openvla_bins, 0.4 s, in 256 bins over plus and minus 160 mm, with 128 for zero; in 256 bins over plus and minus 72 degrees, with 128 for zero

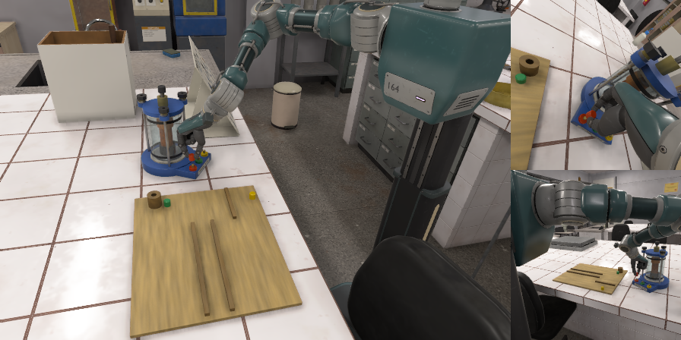R -190 -48 1087, -4 83 56, -97 -16 17, 4, tips 16 33 124, 17 60 126, 6 45 63, -10 43 56, -22 42 51. Base. Camera 644, 4 -83 -55

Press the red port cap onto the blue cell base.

128 131 130 128 128 128 0 128 128 128 128 128 128 128 128 128 128 128 128 128 128 128 128 128 128
